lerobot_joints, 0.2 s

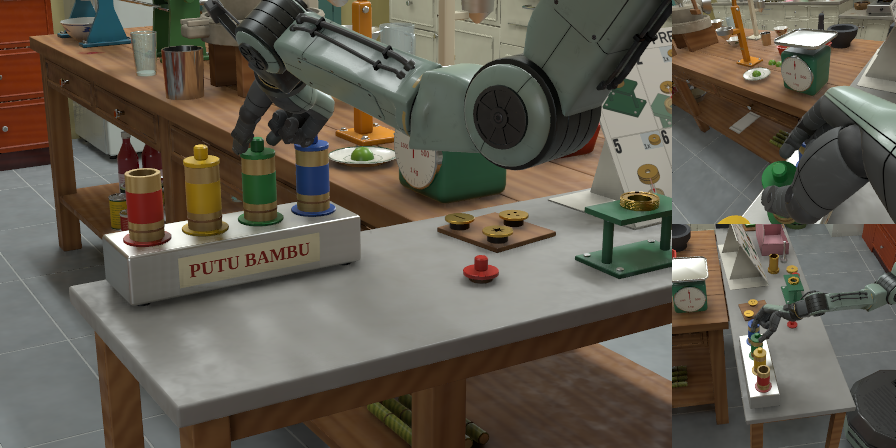R joints 3 27 76 -39 -68 106, 797 -160 183, 64 -2 -77, -4 -100 -1, 23, tips 19 26 148, 20 85 150, 8 51 85, -13 50 76. Torso joints 735. Camera -219 866 520, 62 -72 -30, -76 -65 -2
{"j1.pos": 3.4, "j2.pos": 27.3, "j3.pos": 76.0, "j4.pos": -39.0, "j5.pos": -68.5, "j6.pos": 105.7, "grip.pos": 20, "thumb_x.pos": 19.4, "thumb_y.pos": 25.6, "thumb_z.pos": 148.3, "index_x.pos": 19.7, "index_y.pos": 84.7, "index_z.pos": 150.1, "middle_x.pos": 8.5, "middle_y.pos": 51.5, "middle_z.pos": 85.2, "ring_x.pos": -13.3, "ring_y.pos": 50.1, "ring_z.pos": 75.9, "t1.pos": 735.4}

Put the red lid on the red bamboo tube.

{"j1.pos": 3.3, "j2.pos": 27.1, "j3.pos": 77.2, "j4.pos": -38.8, "j5.pos": -69.3, "j6.pos": 105.1, "grip.pos": 19, "thumb_x.pos": 19.5, "thumb_y.pos": 27.4, "thumb_z.pos": 148.4, "index_x.pos": 19.1, "index_y.pos": 84.4, "index_z.pos": 150.1, "middle_x.pos": 8.4, "middle_y.pos": 51.5, "middle_z.pos": 88.2, "ring_x.pos": -13.3, "ring_y.pos": 48.1, "ring_z.pos": 79.9, "t1.pos": 735.4}
